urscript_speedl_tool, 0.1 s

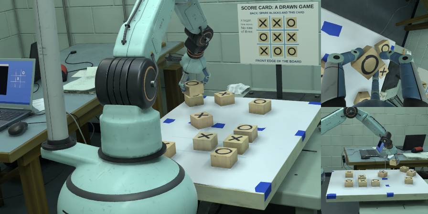R 56 538 1907, -16 83 53, 61 -33 72, 52, tips 0 -39 147, 19 11 143, -33 23 147. Base. Camera 657, -3 31 95, 100 10 0

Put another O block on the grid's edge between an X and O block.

speedl(in_tool([-0.082, -0.188, -0.116, 0.17, 0.12, -0.29]), a=5)
rq_move(189)
set_thumb([0.000, 0.000, 0.000])
set_index([0.000, 0.000, 0.000])
set_middle([0.000, 0.000, 0.000])
set_base([0.000, 0.000, 0.00])
